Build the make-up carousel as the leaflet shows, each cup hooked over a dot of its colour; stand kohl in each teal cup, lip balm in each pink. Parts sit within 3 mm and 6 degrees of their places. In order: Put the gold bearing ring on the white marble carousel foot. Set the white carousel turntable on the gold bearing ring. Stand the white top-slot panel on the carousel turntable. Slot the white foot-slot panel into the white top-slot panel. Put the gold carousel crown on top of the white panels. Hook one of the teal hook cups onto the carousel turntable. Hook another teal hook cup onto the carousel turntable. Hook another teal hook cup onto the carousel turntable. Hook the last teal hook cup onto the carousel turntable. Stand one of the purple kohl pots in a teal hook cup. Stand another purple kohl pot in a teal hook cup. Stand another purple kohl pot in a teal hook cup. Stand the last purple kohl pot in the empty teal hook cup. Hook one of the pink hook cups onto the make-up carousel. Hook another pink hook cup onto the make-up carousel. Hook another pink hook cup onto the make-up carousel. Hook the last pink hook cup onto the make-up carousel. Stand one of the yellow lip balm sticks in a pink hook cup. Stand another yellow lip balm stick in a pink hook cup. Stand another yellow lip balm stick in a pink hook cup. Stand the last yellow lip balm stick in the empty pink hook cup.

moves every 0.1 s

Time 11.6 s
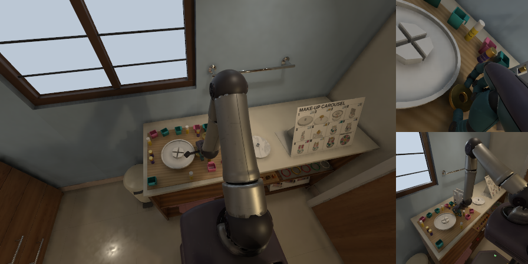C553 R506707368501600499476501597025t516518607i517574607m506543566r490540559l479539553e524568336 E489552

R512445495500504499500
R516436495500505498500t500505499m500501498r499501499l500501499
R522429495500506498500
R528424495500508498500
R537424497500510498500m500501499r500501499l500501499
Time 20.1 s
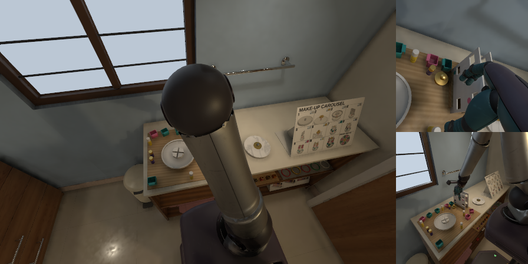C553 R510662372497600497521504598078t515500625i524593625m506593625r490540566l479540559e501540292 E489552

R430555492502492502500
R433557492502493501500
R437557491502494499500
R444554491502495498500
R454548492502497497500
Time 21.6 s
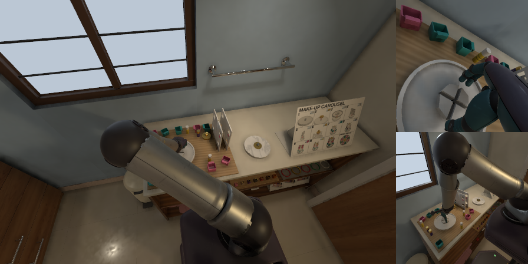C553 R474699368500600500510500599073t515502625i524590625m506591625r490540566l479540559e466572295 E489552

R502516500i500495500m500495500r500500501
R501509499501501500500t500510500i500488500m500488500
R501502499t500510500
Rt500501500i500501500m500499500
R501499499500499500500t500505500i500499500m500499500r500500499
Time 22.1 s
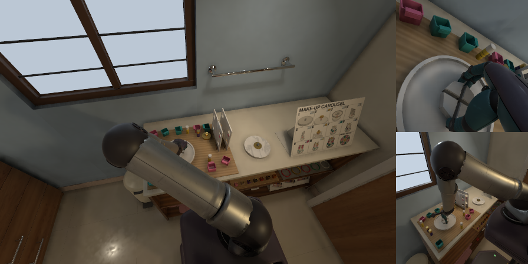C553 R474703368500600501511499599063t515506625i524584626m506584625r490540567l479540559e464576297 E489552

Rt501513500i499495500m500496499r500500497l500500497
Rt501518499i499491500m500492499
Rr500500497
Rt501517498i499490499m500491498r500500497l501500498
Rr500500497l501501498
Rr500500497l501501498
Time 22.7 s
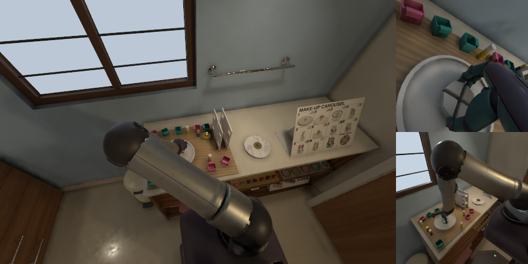C553 R474703368500600500510500599061t516507624i524583625m506583625r490540561l479540555e465576297 E489552

Rt500518499i499491499r500500497l500500498
R502494499
R503484499500501499500r500501497l500500498
R506469500500502498500
R511454501500504498500
R521440502500506498500r499501499l500501499
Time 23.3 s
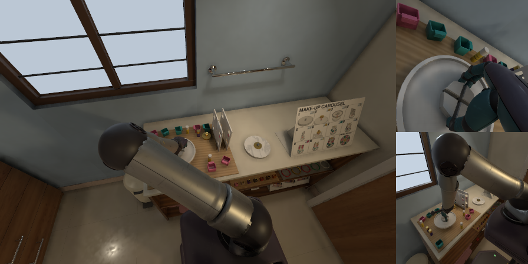C553 R476696368502600500512499599061t515507624i524583625m506583625r491541557l479540552e465571292 E489552

R532431503500509498500
R542426503501511499500
R549426503501513499500r500501499l500501499
R555429504501514499500
R560432504501515500500
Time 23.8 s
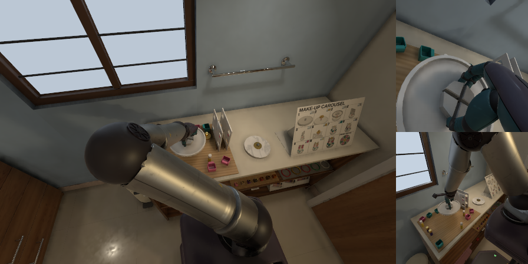C553 R491668370503600501526498596061t515507624i524583625m506583625r490542556l478542551e473556280 E489552

R564435504501516500500
R567437505501516500500
R571442505501517500500
R574448505502517500500
R579457506502517500500
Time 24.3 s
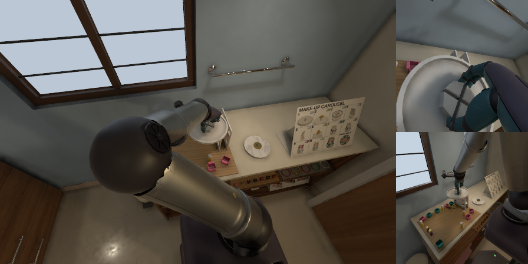C553 R517644372503600502547497588061t515507624i524583625m506583625r490542556l478542551e483547274 E489552

R584467506501517500500
R587480506501516501500
R589494506501515501500
R588509506501513501500
R586523506500512501500
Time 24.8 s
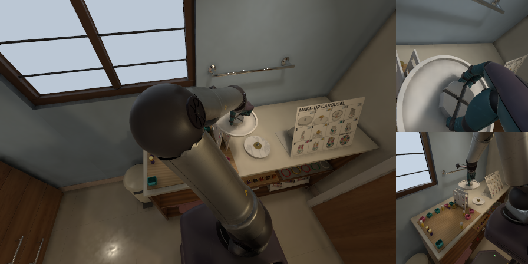C553 R551637375502600502565497576061t515507624i524583625m506583625r490542556l478542551e495542286 E489552

R581534506500510501500
R575543506500509501500
R569551506501508501500
R562559506501507501500
R554568507500505501500
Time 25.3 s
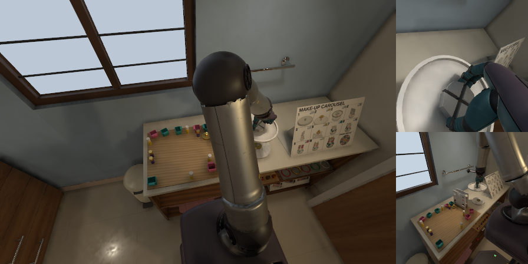C553 R578652377501600501573498568061t515507624i524583625m506583625r490542556l478542551e516544310 E489552

R545574508
R534576509500502500500
R522573508500501500500
R512563507
R504550506
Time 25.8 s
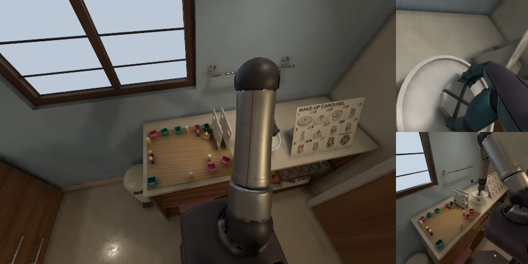C553 R594684381501600500576500565061t515507624i524583625m506583625r490542556l478542551e538558329 E489552

R501534504500499500500
R499519502
hold
hold
hold
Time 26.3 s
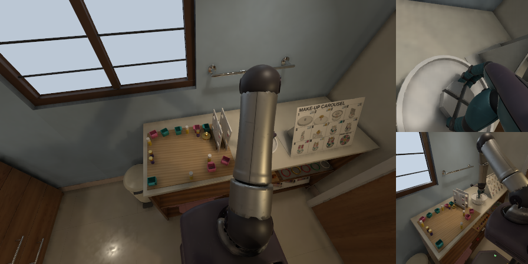C553 R594693382501600500576500565061t515507624i524583625m506583625r490542556l478542551e543564334 E489552

hold
hold
R499505499500501500500
R499512498500501501500
R499517498
R500517499
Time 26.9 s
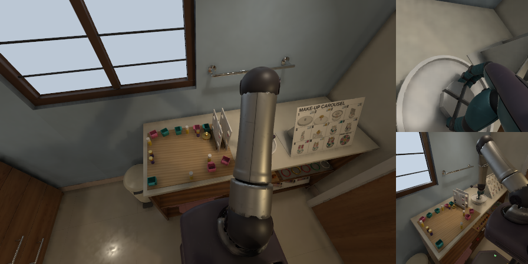C553 R594696382500600500576500565061t515507624i524583625m506583625r490542556l478542551e544566336 E489552

R500511499
hold
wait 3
R500500499t501514500i499494500m501494500
R500499499500501500500t500505500i500498500m500498500
Rt500499500i500501500m500501500
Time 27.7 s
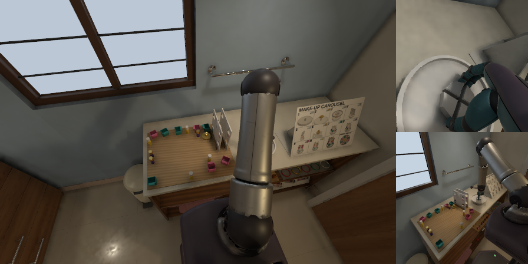C553 R594699382500600500576500565062t515507625i524584625m506584625r490542556l478542551e545568337 E489552

Rt500497500i500503500m500503500
Rt500495500i500505500m500505500
Rt500495500i500507500m500507500r500500503l500498503
Rt500498500i500505500m500505500r500499504l500499503
Ri500502500r500500505l501498506
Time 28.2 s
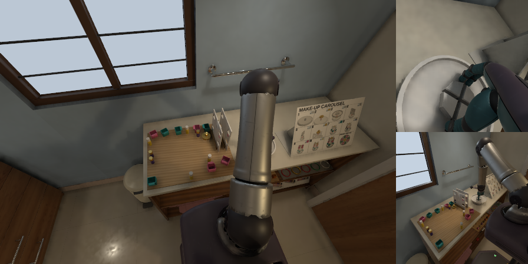C553 R594699382500600500577500564075t515501625i524591625m506591625r490542559l478541553e544568337 E489552

R500495499t500501500r500500504l500499503
R500488499t500501500r500500504
R495478501499496500500r500500502l500500502
R485467505495489501500r500500502
R472457510490479501500t500511500i500488500m501488500r500498503l501499503
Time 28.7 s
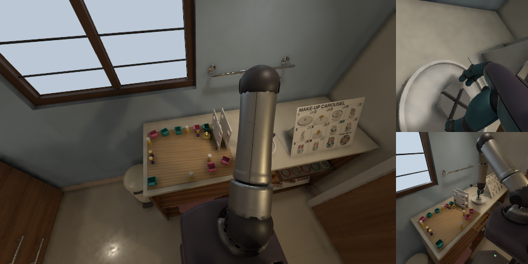C553 R592692383499600497573502569073t515502625i524591625m506591625r490542564l478540558e542564334 E489552

R461447514486470501500
R453442516485463500500t500511500i500488500m500488500
R449439516485459500500t500510500i500488500m500488500
R448440514487457499500t500510500i500488500m500488500e498467462
R450443512490456499500t500509500i500488500m500488500e506471463
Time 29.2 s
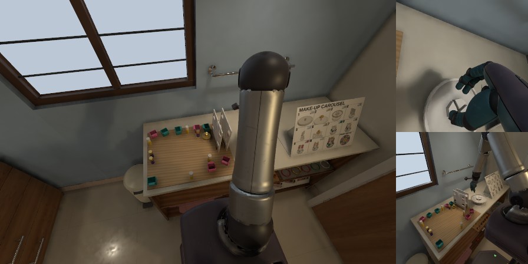C553 R575671388505598480535517592038t515518625i524571626m506572625r490540566l479539559e537550321 E489552

R452449509494455501500t500510500i500494500m500490500e518476465
R456456506498455504500t500511500i500494500m500495500e531481468
R460464504501454506500t500501499i500498499m500499499
R465472503502454507500t501506498i499493499m500495499r500501498l500501499
R469479503502454507500t500502500i500499500m500499500r500501500l500501500
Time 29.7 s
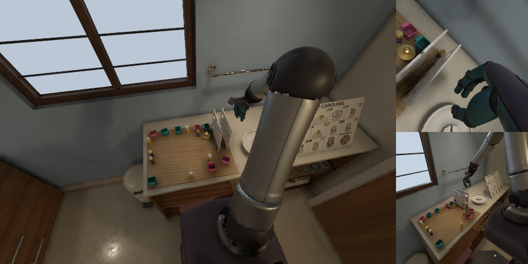C553 R556653392515597483468521592016t515530624i524561625m506561625r490540565l479539559e547542309 E489552

R473485503502455507500t501509498i499497499m500496499r500500499l500500499
R476490504502455507500t501513497i499495499m499495498r500500497l500500497
R479493504502455507500t500499500i500500501m499500500r500500501l500500501
R480497505502454507500t500501500i500499500m500499500r499500500l501500500
R481500505501454507500t499493503i501504501m501504502r500500502l500500502
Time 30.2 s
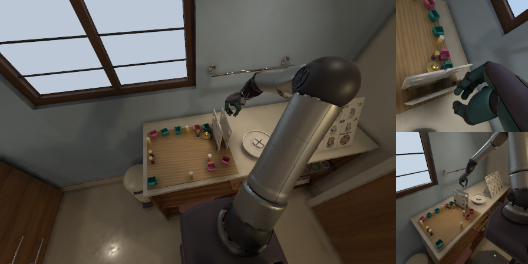C553 R547650394514599495418515555008t516536623i523559625m506559624r490540565l479539559e561546310 E489552

R479503505501455507500l500500501
R476506506500456507500t499497501l500500501
R472510507500458507500m500501500
R469513508500462508500
R470515507499469507500
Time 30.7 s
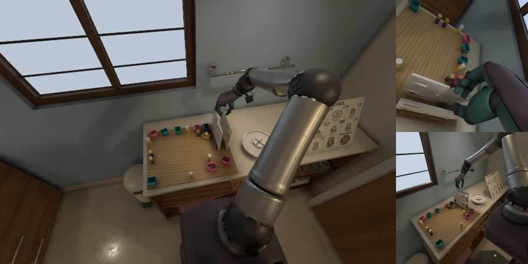C553 R536654397505600501400505500014t515532624i524562625m507561625r490540566l478539559e568559321 E489552

R473515506499476506500
R479511504499484504500
hold
R494502500
R499501499500499501500
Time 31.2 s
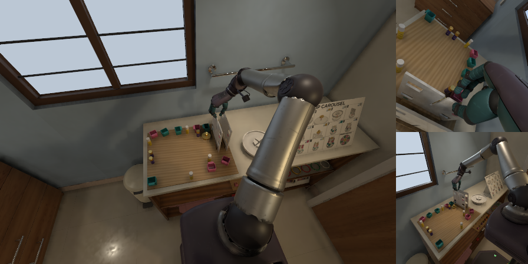C553 R529657399501600500402501482014t515532624i524562625m507561625r490540566l478539559e567567329 E489552

hold
hold
R500506500
R499513500
R499520500
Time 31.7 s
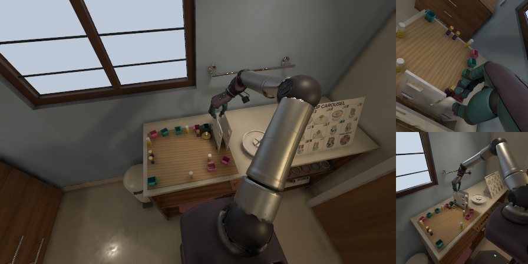C553 R529660399500600500402500481014t515532624i524562625m507561625r490540566l478539559e568568330 E489552

R499524500
R499524499
R499521499t500505500i500495500m500495500
R499514498500501500500
Ri500494500m500495500
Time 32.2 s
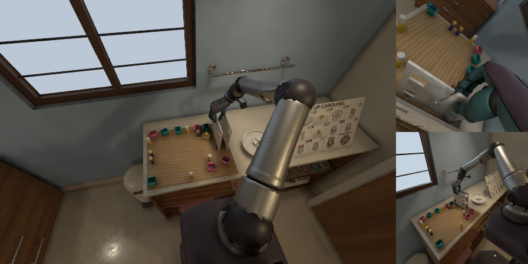C553 R529668399500600500402500482006t515536624i524557626m507557625r490540566l478539559e568573332 E489552

R500502499t500504500i500494500m500495500
Rt500504500i500494500m500495500
Rt500499500i500496500m500495500
Rt501507497i499496498m499498498
Rt501515495i498494497m499496497r500500497l501500497
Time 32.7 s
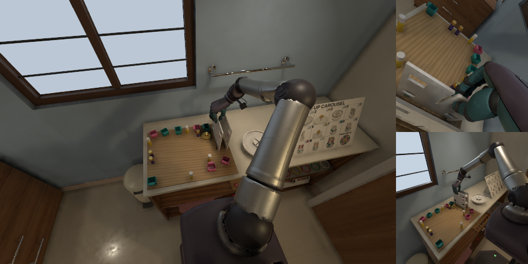C553 R529668399500600500402500482001t515537624i524553626m506553625r490540566l478539559e568573332 E489552

Rt502521492i498493496m499494496
Ri498492496r500500497
Ri497490496m500492496r500500497l501500498
Rl501500498
Rm499492496r500500497l500500498
Rr500500497l500500498
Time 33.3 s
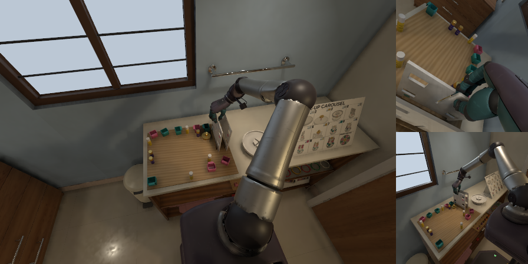C553 R529669399500600500402500482000t515539624i523554626m506554625r490540560l479539554e568573332 E489552

R500498499
R500494499r500501497l500501498
R500487499
R500477499
R500467498500500501500r499501499l500501499
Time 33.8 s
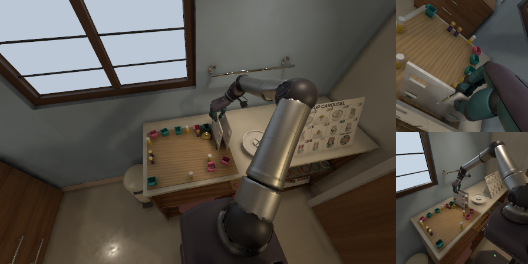C553 R529665399500600500402500482000t515539624i523554626m506554625r491541557l479540552e568572331 E489552

R502455497498501504500
R506446495495502509500
R510435493493504513500r500502499l500501499
R515427491492506516500
R521421489493509516500e513482476
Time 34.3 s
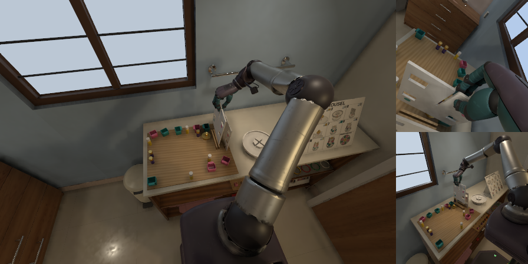C553 R531644397488599495402488486000t515539624i523554626m506554625r490543556l478542551e571566325 E489552

R528419486494513514500
R540424483498519509500
R551435481501526502500
R563457479504532493500
R571481478505535485500t501517493
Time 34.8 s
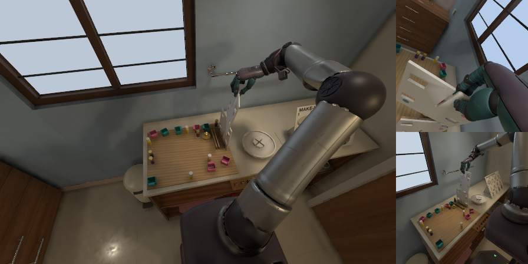C553 R547616392477597498404478514000t515539624i523554626m506554625r490543556l478542551e575552307 E489552

R574507479504534483500
R574526480502530484500
R568542482501525488500
R560551484501520492500
R549552486501516496500
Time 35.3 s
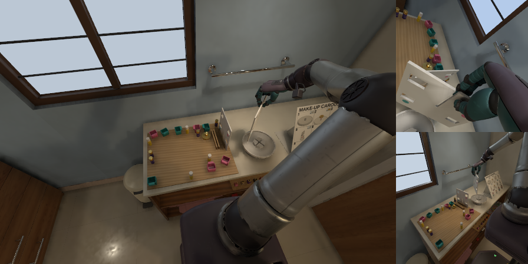C553 R578628385498600507415495553000t514539624i523554626m506554625r490543556l478542551e574544294 E489552

R540549490500513498500
R532542493499512500500
R526535497499511500500
R520529498499511500500
R515524499499510500500
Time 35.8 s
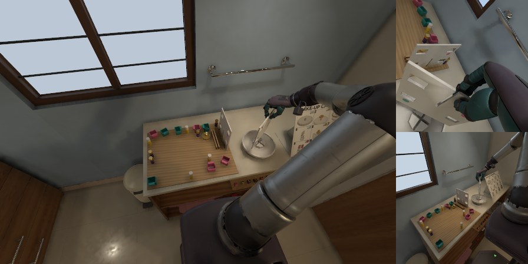C553 R590644383499600506425496566000t514539624i523554626m506554625r490543556l478542551e581549295 E489552

R512519500499509501500
R509516501499507501500
R508513501499506501500
R506510501499505501500
R504508500499505501500
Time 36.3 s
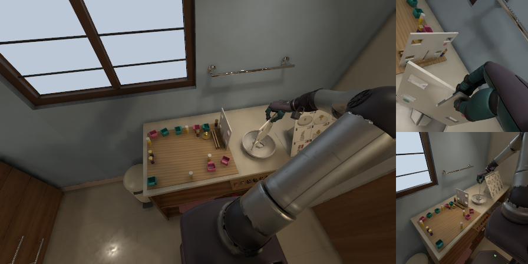C553 R594651384498600504432496573000t514539624i523554626m506554625r490543556l478542551e584552297 E489552

R503506500
R502504499500503500500
hold
hold
hold
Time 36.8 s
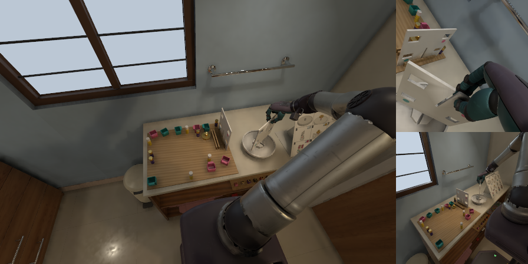C553 R595653384498600504434496575000t514539624i523554626m506554625r490543556l478542551e585553297 E489552

R499498499
hold
hold
hold
R498498498
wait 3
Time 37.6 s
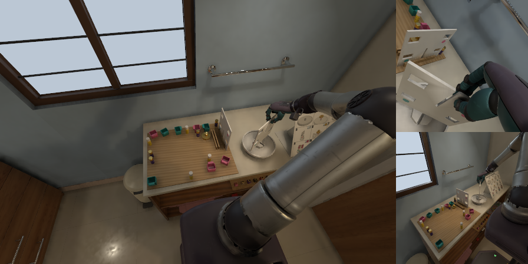C553 R595652384498600504434496575000t514539624i523554626m506554625r490543556l478542551e585553297 E489552

R499498499
hold
hold
R500499499501500501500
R501500499502501501500
R502501499502501502500
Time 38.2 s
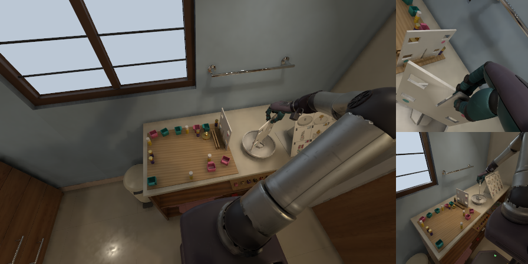C553 R595652384498600505434495575000t514539624i523554626m506554625r490543556l478542551e585553297 E489552

R502502499502502502500
hold
hold
hold
Rt501516494i498489496
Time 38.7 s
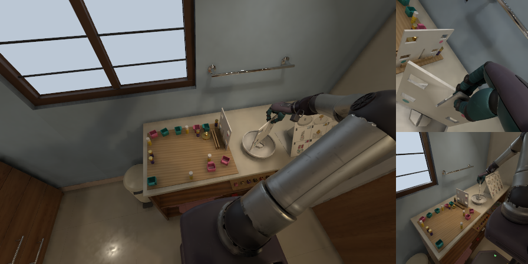C553 R595653384496600507436492576000t514539624i523554626m506554625r490543556l478542551e586554296 E489552

hold
hold
hold
R499499498
R499500499
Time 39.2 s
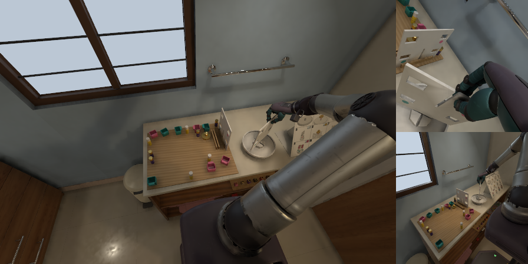C553 R595653384496600507436492576000t514539624i524553626m506554625r490543556l478542551e587554296 E489552

R499501499
R500501499
R500501499
R500501499
R499503499
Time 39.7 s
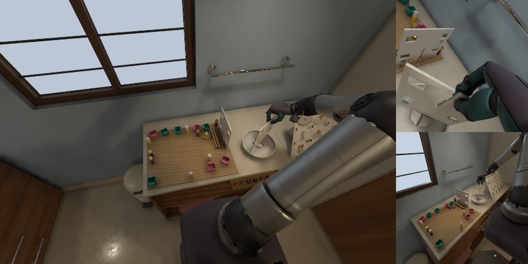C553 R595654384496600507436492576000t514539624i524553626m506554625r490543556l478542551e587555296 E489552

R499504499
R499506498
R498507498
R499498499
R500497499
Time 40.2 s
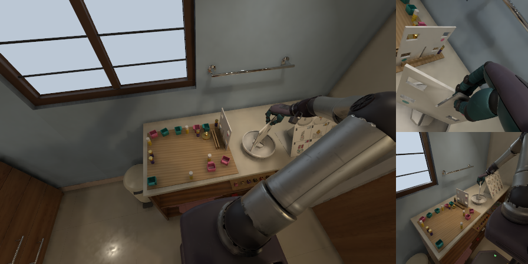C553 R595656384496600506436492576000t514539624i524553626m506554625r490543556l478542551e588556297 E489552

hold
hold
hold
hold
R500494499
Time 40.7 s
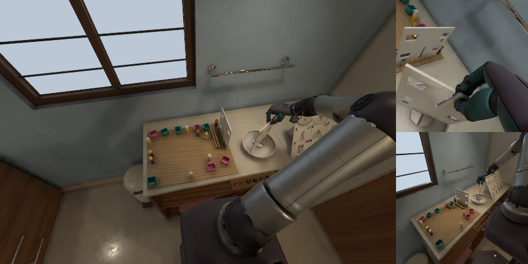C553 R596655384496600507436492576000t514539624i524553626m506554625r490543556l478542551e587555297 E489552

R500491499
R499490499
hold
hold
hold
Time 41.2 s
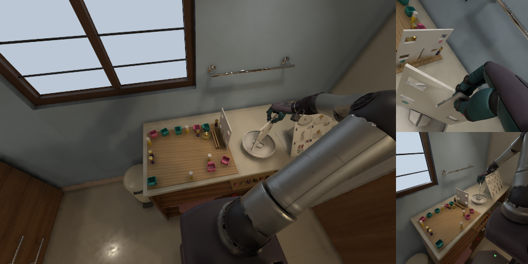C553 R595653384496600507436492576000t514539624i524553626m506554625r490543556l478542551e587554296 E489552

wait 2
R499500499
R499501499
R498502498
R498502498
R498502498
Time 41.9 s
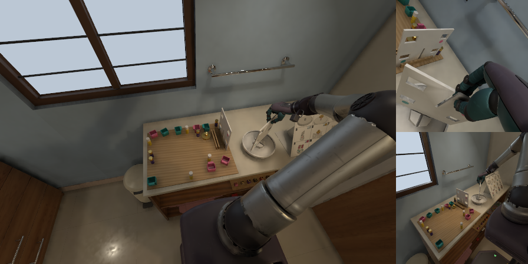C553 R595654384496600506436492576000t514539624i524553626m506554625r490543556l478542551e587554296 E489552

R499502499
R499503499
R499504499
R499505498
R498505498
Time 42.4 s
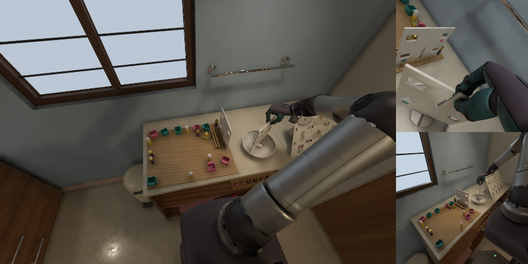C553 R595656384496600507436492576000t514539624i524553626m506554625r490543556l478542551e587555297 E489552

R498505497
R498505498
R499505498
R500504500499500501500
R502504501
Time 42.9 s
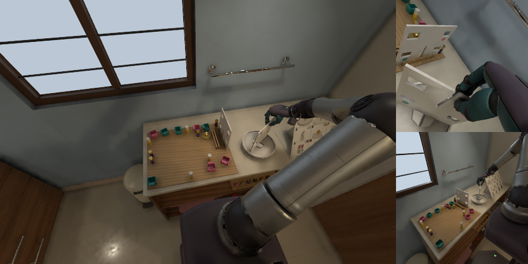C553 R595658384496600507436492576000t514539624i524553626m506554625r490543556l478542551e588556297 E489552

R504503503498500502500
R505503504498500503500
R504502503497500503500
hold
hold
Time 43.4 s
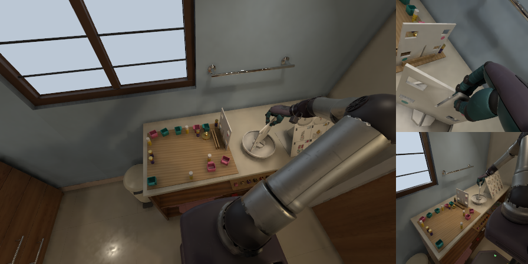C553 R596660385492600503436493577000t514539624i524553626m506554625r490543556l478542551e590559300 E489552

Rt503517494i497489495
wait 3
Rt502516494i498491496m500493497
Rt501507498i499496499m500497499
Rt500499500i500501500m500501500
Rt500497500i500502500m500502500
R499499499t500495500i500504500m500504500
Rt500492500i501512501m500508500r500499502l500499501
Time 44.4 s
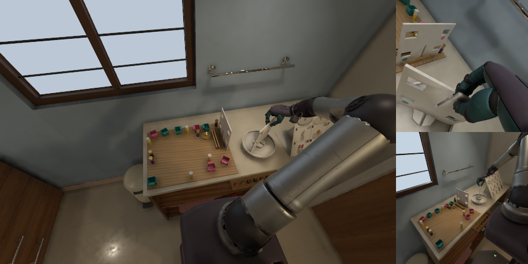C553 R596659385492600503436493577005t514535624i523555626m506556625r490543556l478542551e590559300 E489552

Rt501494500i500509500r500498506l501498505
Rt501497500i500505499r500499504l500498504
R500498499r500497504l501498504
R500493499r500498504l500499504
R499485499
